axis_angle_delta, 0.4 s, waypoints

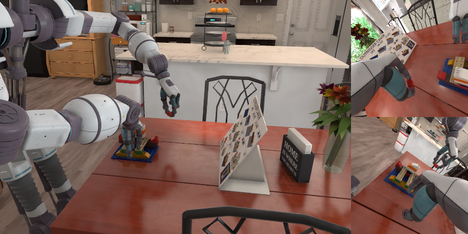R 444 42 880, 0 1 -100, -11 99 1, 58, tips 21 19 153, 34 97 154, 9 97 155. L 512 363 939, 1 2 -100, -85 53 0, 13, tips 21 -35 153, 24 -80 155, 9 -55 78. Base. Camera 905 -962 1452, -25 90 -36, 96 27 1

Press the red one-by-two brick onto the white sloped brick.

right position: 0.0 0.1 0.0; rotation: -0.97 -0.21 -0.08 0.3; gripper: 5.8; thumb: 0.0 0.1 0.0; index: 0.0 0.0 0.0; middle: 0.0 0.0 -0.1
left position: -7.1 -7.4 -0.1; rotation: -0.03 0.01 -1.00 34.2; gripper: 0.0; thumb: 0.3 -2.3 -0.7; index: 0.3 2.3 -0.7; middle: 0.0 0.1 0.1
base: 0.0 0.0 0.0
